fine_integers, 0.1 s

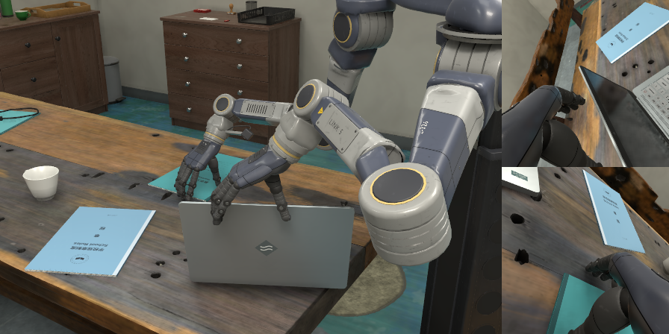R 407 -484 15, 3 -5 -100, 83 56 -1, 96, tips 15 -12 123, 21 106 124, 4 106 125, -13 107 122, -28 104 102. L 386 59 220, 0 0 -100, -95 31 0, 96, tips 15 12 123, 21 -106 124, 4 -106 125, -13 -107 122, -28 -104 102. Camera 577 923 698, -20 -90 -40, -98 22 -1
40732,-48359,1542,14555,27293,-522,9600,1498,-1206,12306,2111,10566,12424,396,10633,12532,-1254,10669,12162,-2814,10437,10222,38629,5884,22038,-18456,25407,28,9600,1508,1200,12309,2108,-10567,12423,399,-10621,12529,-1252,-10689,12155,-2813,-10438,10221

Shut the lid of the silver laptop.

40681,-48234,982,14549,27286,-531,9600,1492,-1200,12307,2113,10562,12425,393,10631,12533,-1256,10666,12164,-2815,10434,10224,38260,5125,19801,-18445,25409,2,9600,1508,1198,12309,2108,-10567,12423,399,-10620,12530,-1252,-10689,12155,-2813,-10438,10221
